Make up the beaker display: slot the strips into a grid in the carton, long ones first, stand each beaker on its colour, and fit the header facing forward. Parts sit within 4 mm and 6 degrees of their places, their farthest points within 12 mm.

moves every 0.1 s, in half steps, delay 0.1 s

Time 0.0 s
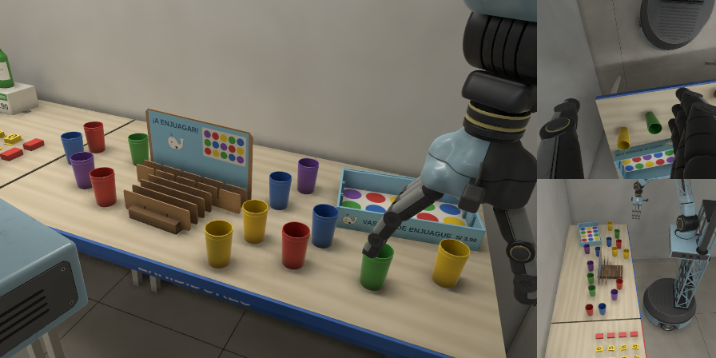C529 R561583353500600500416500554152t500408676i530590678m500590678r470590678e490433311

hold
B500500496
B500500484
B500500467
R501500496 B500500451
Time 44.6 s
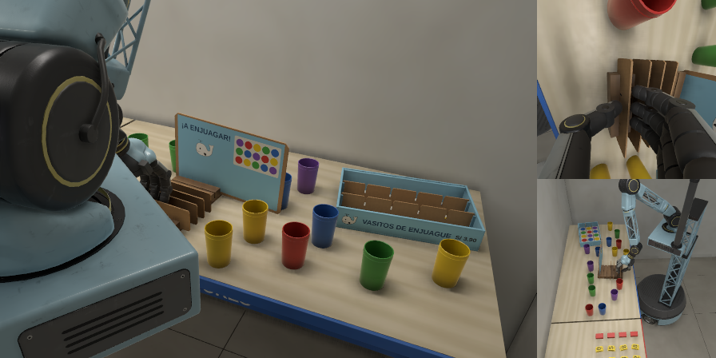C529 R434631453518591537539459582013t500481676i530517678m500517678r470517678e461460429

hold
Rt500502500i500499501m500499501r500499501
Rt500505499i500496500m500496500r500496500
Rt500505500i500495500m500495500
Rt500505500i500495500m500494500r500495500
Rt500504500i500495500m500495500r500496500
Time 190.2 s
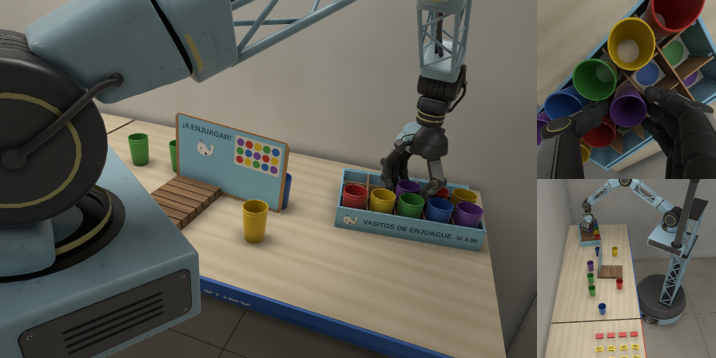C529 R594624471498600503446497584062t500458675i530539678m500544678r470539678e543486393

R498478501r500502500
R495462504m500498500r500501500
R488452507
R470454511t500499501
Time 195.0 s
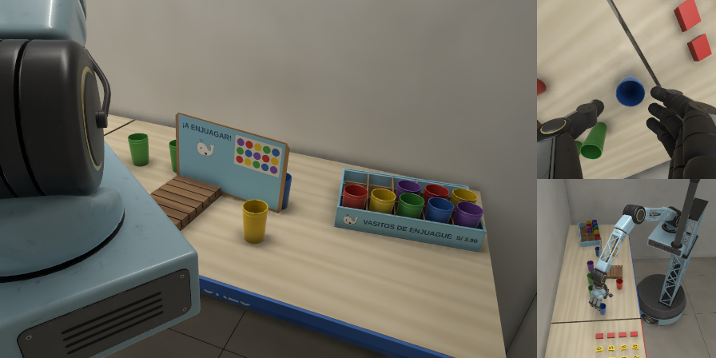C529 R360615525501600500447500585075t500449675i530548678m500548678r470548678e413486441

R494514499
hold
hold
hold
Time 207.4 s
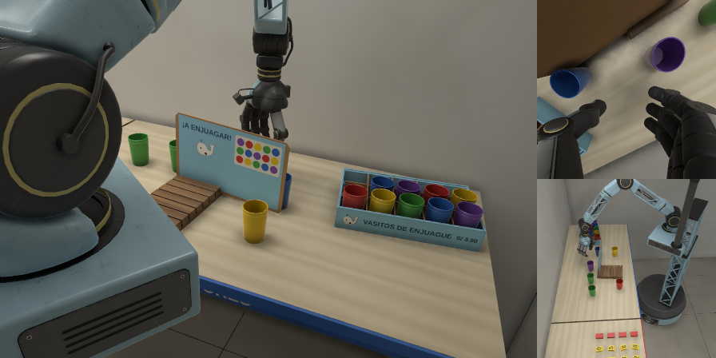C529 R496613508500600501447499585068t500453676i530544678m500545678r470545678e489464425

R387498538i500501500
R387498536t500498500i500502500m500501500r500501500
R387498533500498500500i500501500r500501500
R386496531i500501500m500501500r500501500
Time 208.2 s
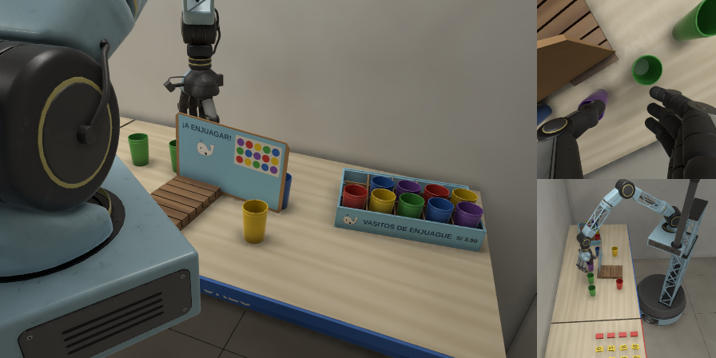C529 R451612522500600501447500585071t500452676i530546678m500546678r470546678e463468435

R382492519t500499500
R383492518t500498500i500502500r500501500
R382496517
R386504516m500501500r500501500
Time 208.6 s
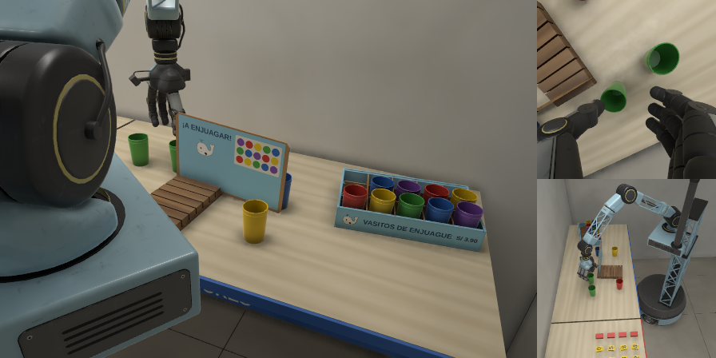C529 R427611526500600501447500585074t500450676i530547678m500548678r470547678e449471438

R395514514
R419526512500498500500
R454532507
R483530501
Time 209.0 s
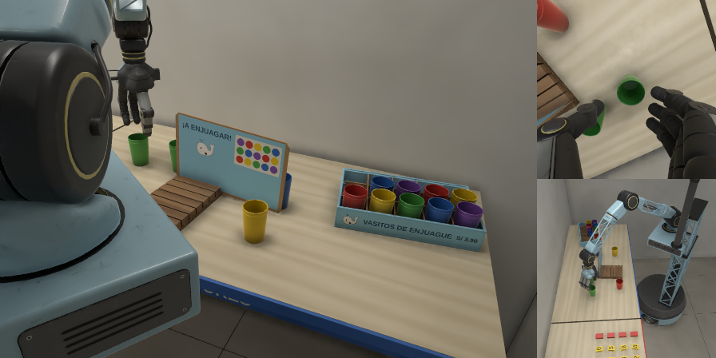C529 R408614528501600500446500584075t500450676i530548678m500548678r470548678e439477441

hold
hold
hold
hold
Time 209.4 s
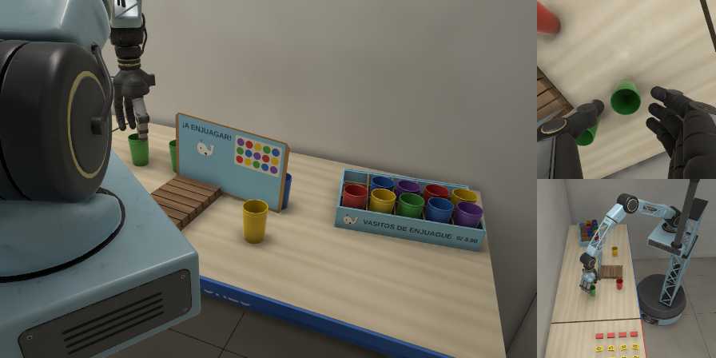C529 R407617529500600500446500584075t500450676i530548678m500548678r470548678e439478442

R502510499t500501500
R502522496t500502500i500498500m500498500r500498500
R502530496i500499500m500499500r500499500
R502526499t500505500i500498500m500498500r500497500
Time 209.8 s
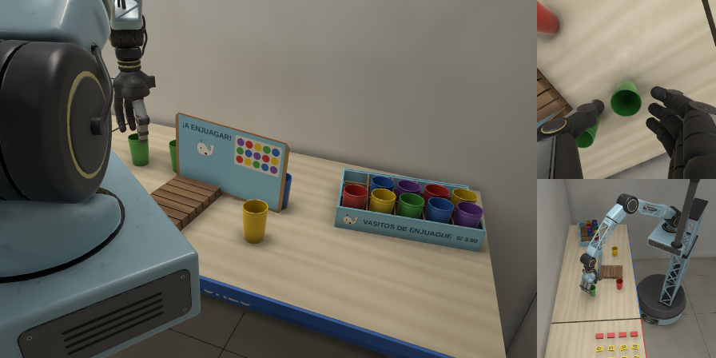C529 R407619528500600500446500584074t500450676i530548678m500548678r470548678e439479442

R502522499t500503500i500497500m500497500
R502520499t500505500i500494500m500494500r500494500
R502514499t500507500i500491500m500491500r500492500
R500506500t500510500i500490500m500490500r500490500
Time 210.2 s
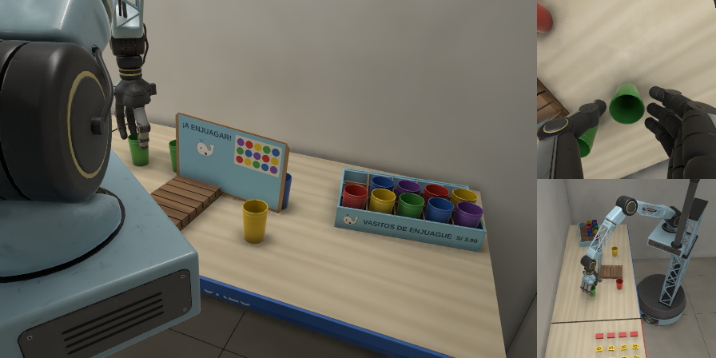C529 R407625528500600500446500584065t500455676i530543678m500543678r470543678e439483444

Rt500502500i500499500m500499500r500499500
Rt500505500i500498500m500498500r500498500
Rt500507498i500497499m500497499r500497499
Rt500509498i500495499m500495499r500495499
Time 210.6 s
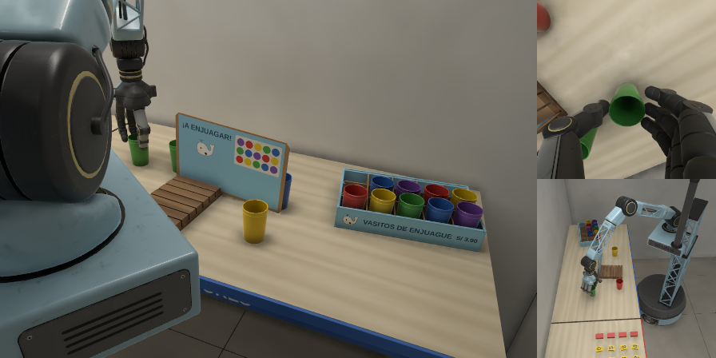C529 R407625528500600500446500584054t500461676i530538678m500538678r470538678e439483444

Rm500494499r500496499
Ri500497500m500493499r500497500
hold
Rm500492499r500498500
Ri500499500
Rt500506499
R500496500
R500482500
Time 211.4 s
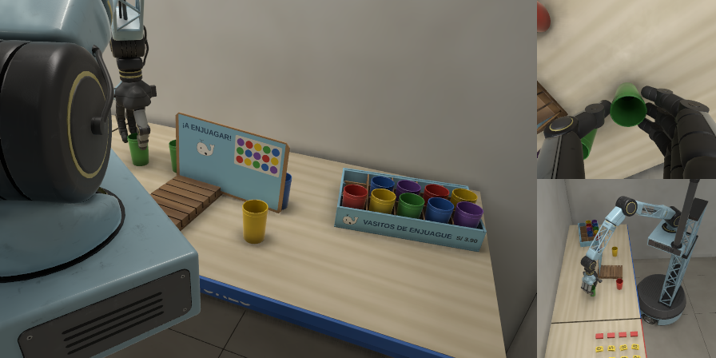C529 R407625528500600501446500584051t500464675i530532677m500538678r470532677e439483444

R502462499
R507432496
R519410492
R541400487
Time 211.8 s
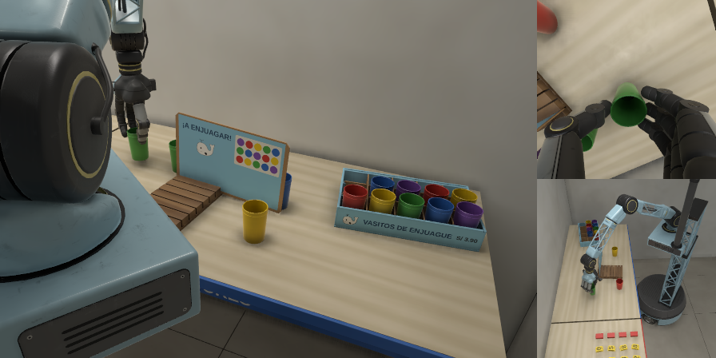C529 R408618528500600501446500584051t500464675i530532677m500539678r470532677e439478442

R560408479
R581422473
R596438468
R606454465
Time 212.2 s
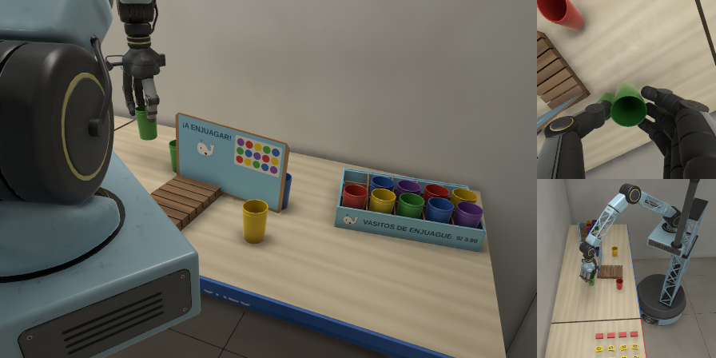C529 R418600524500600501446499584051t500464675i530532677m500539678r470532677e447464434

R609466465
R610476464497502500500
R612480463
R612482463
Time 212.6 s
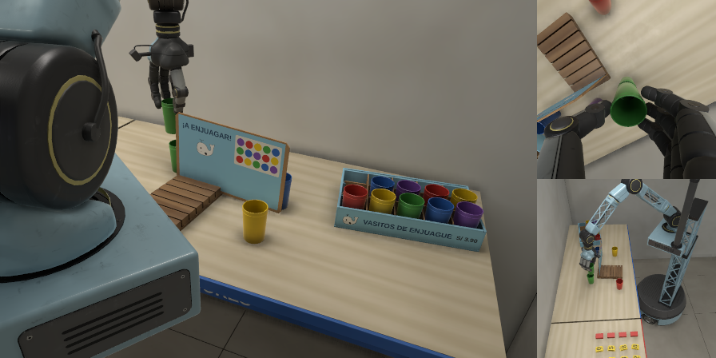C529 R443592517500600501447500585051t500464675i530532677m500539678r470532677e462453424

R613484464i500499500m500491499r500499500
R613488464
R614490466
R613492467
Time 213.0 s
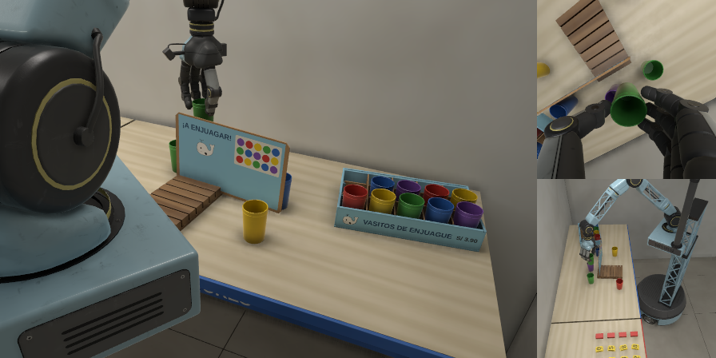C529 R465589510500600501447500585051t500464675i530531677m500539678r470531677e473449417

R614494466
R616496468
R616498468
R614500469
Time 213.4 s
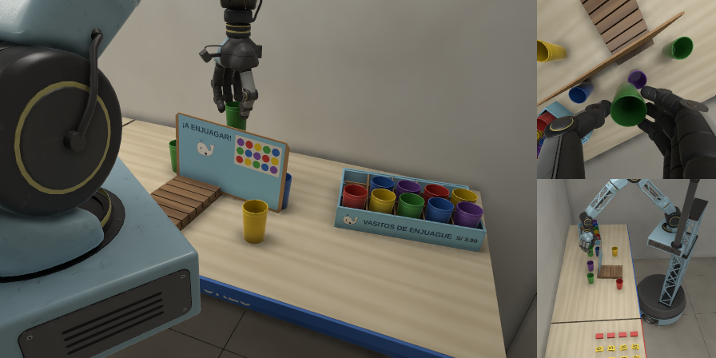C529 R485588504500600500447500585051t500464675i530531677m500539678r470531677e481447413

R613502467
R614502466
R615502463
R613502464
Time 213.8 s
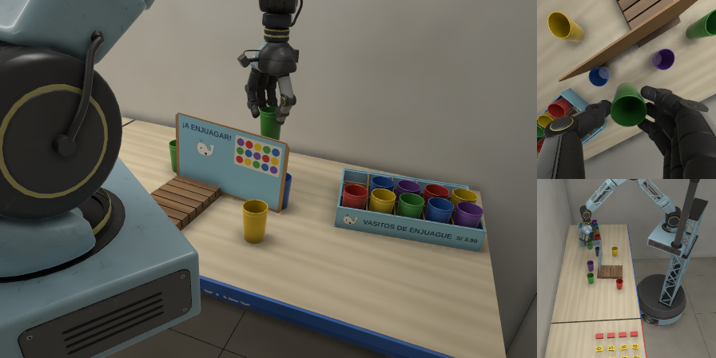C529 R508589497500600500447500585051t500464675i530531677m500539678r470531677e492448408

R612502463
R610504461
R612504460t500506500m500490498
R612506460
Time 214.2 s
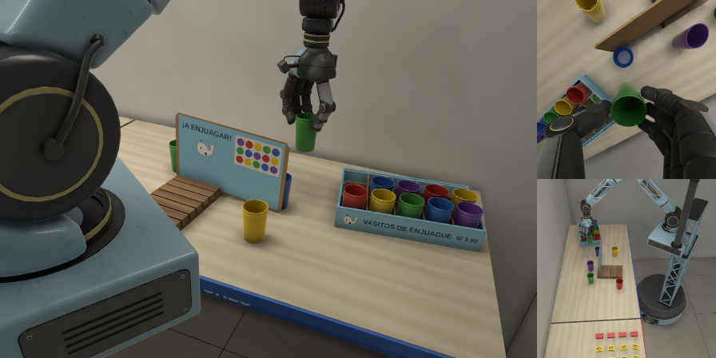C529 R533589489500600500447500585051t500464675i530531677m500539678r470531677e505450401

R611510459
R605518461
R593526465
R563534477i500498500m500489498r500499500
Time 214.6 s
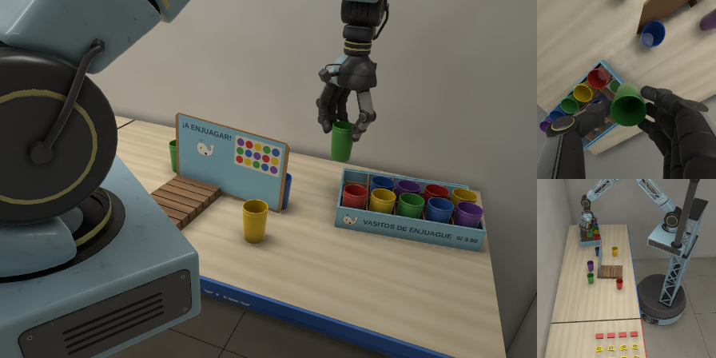C529 R553591482500600500447500585051t500464676i530531677m500538678r470531677e513453398

R534534488
R511522494
hold
hold
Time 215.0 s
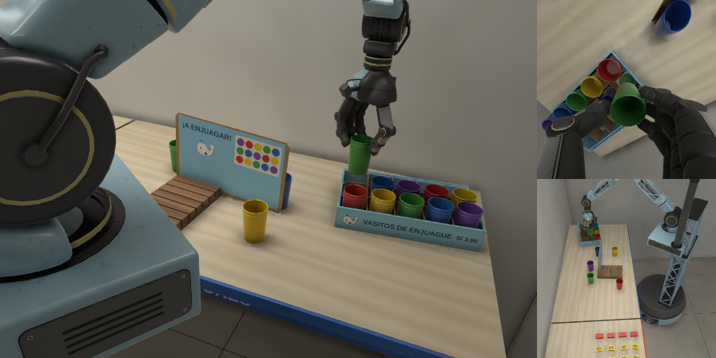C529 R562598479500600500447500585051t500464676i530529677m500538678r470530677e519458397

Ri500501500m500491498
hold
R500508500t500505499
R502524499503498500500m500490498
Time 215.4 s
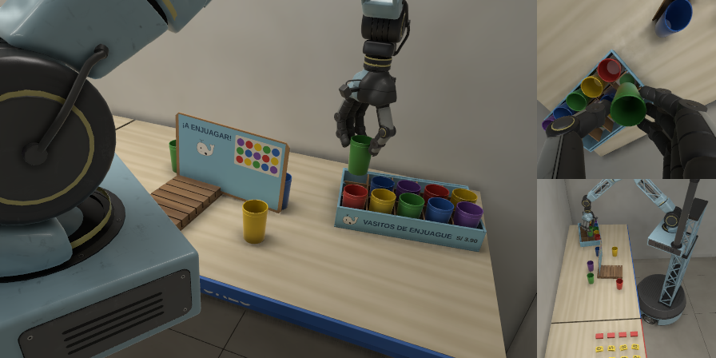C529 R562598479501600500447500585051t500464676i530530677m500538678r470530677e519458398

R502546499
R502564496501500502500t500506499
R499572498501500502500
R500576500
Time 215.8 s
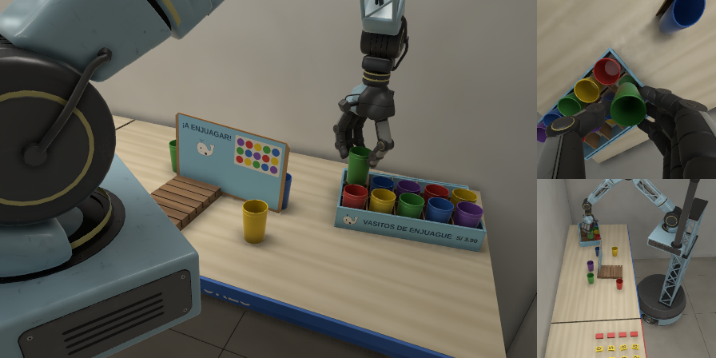C529 R562609478500600501446499584051t500464676i530530677m500538678r470530677e522464400

R500570500
R500560500
R500544500
R502530499
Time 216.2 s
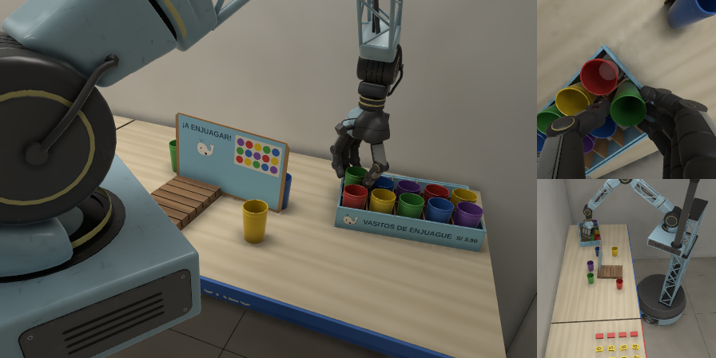C529 R562621479499600501446498584051t500464676i530530677m500538678r470530677e525470403

R502518499
R499508498
hold
hold
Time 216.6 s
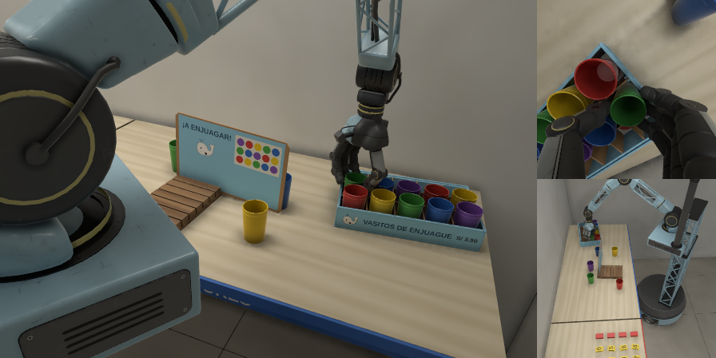C529 R562624479500600502446498584051t500464676i530530677m500538678r470530677e526473405

hold
R500502500t500504499m500493499
Rt500501500m500497500
Rt500499500m500501500
Ri500501500r500501500
Rt500499500i500502500m500501500r500502500
Rt500499500i500502500m500501500
Rt500497500i500504500m500503500r500504500
Rt500494500i500508501m500506500r500508501
